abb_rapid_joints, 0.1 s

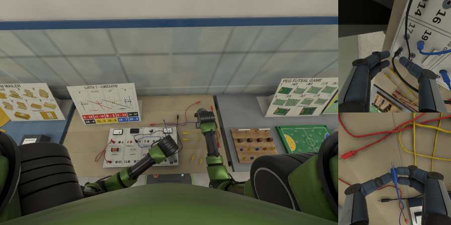R joints -4 -10 105 -8 -55 -168, 465 -208 49, 0 0 -100, -99 11 0, 6, tips 0 -12 129, 12 11 130, -12 12 130. L joints -54 -18 120 -15 -93 -108, 221 -17 95, -34 -19 -92, 88 27 -38, 19, tips 0 19 146, 12 -18 147, -12 -18 147. Torso joints 716. Base. Head 0 62. Camera 95 0 905, 47 0 -88, 0 -100 0
T_ROB_R: MoveAbsJ [-3.9,-10.2,104.6,-8.0,-55.1,-167.5], vmax, fine, tool0;
T_ROB_R: g_MoveTo 6.3;
T_ROB_R: Set_thumb [0.0,-11.9,128.6];
T_ROB_R: Set_index [11.5,11.0,130.4];
T_ROB_R: Set_middle [-11.5,12.0,130.4];
T_ROB_L: MoveAbsJ [-54.3,-17.6,120.0,-15.4,-93.2,-108.3], vmax, fine, tool0;
T_ROB_L: g_MoveTo 19.5;
T_ROB_L: Set_thumb [0.0,18.8,145.6];
T_ROB_L: Set_index [11.5,-18.1,146.6];
T_ROB_L: Set_middle [-11.5,-17.6,146.6];
Set_torso [716.4];
Set_base [0.0,0.0,0.0];
Set_head [0.0,62.0];

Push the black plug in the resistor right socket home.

T_ROB_R: g_MoveTo 0.0;
T_ROB_R: Set_thumb [0.0,-6.9,126.2];
T_ROB_R: Set_index [11.5,6.8,128.6];
T_ROB_R: Set_middle [-11.5,7.6,128.3];
T_ROB_L: MoveAbsJ [-54.7,-18.0,120.3,-15.9,-92.6,-107.8], vmax, fine, tool0;
T_ROB_L: g_MoveTo 18.7;
T_ROB_L: Set_thumb [0.0,17.7,145.2];
T_ROB_L: Set_index [11.5,-18.0,146.6];
T_ROB_L: Set_middle [-11.5,-17.1,146.1];
